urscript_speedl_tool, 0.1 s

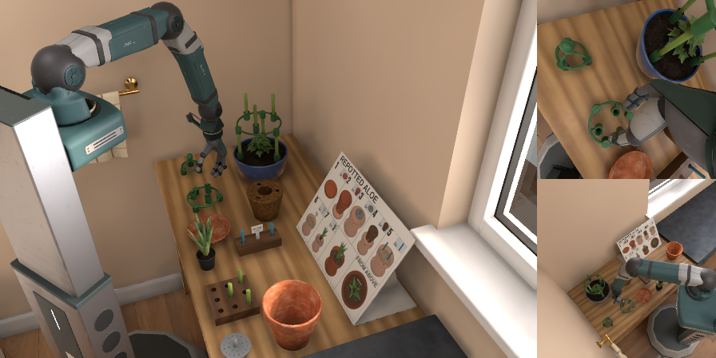R -250 1055 1478, -46 80 -38, 62 60 51, 57, tips 15 11 125, 21 83 125, 4 83 125. Base. Camera 1164, -2 60 80, 100 3 0

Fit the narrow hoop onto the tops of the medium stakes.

speedl(in_tool([0.012, 0.036, 0.029, 0.00, -0.43, -0.57]), a=5)
rq_move(102)
set_thumb([0.000, 0.000, 0.000])
set_index([0.000, 0.000, 0.000])
set_middle([0.000, 0.000, 0.000])
set_base([0.000, 0.000, 0.00])
